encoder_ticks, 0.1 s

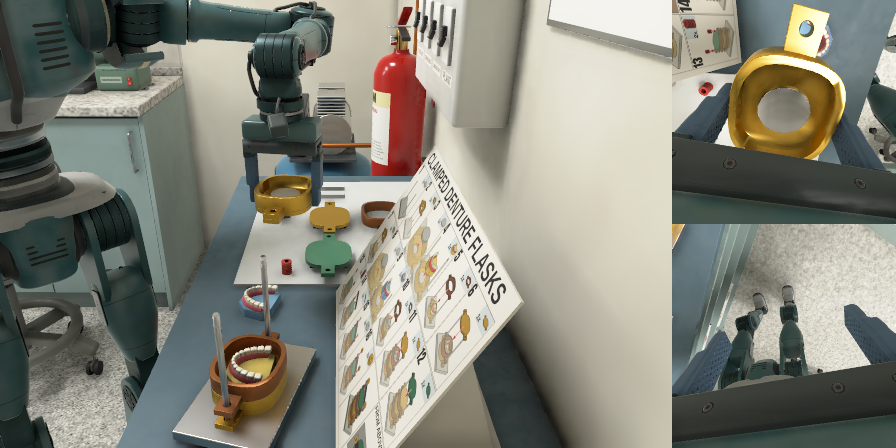R joints 119 47 -94 114 -65 97 -112, 378 -175 1225, 0 0 -100, 0 -100 0, 110. L joints 73 67 -78 117 -98 89 -1, 397 289 1028, 1 -1 -100, -78 -63 0, 88. Torso joints 502. Base. Camera 1038 -150 1347, -69 58 -43, 65 76 0
3404,2585,974,3342,1310,3157,768,110,2875,2807,1165,3383,934,3064,2035,88,502,0,0,2048

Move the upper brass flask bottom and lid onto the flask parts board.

3404,2587,974,3345,1310,3157,769,110,2838,2923,1164,3441,930,3019,2000,78,502,0,0,2048
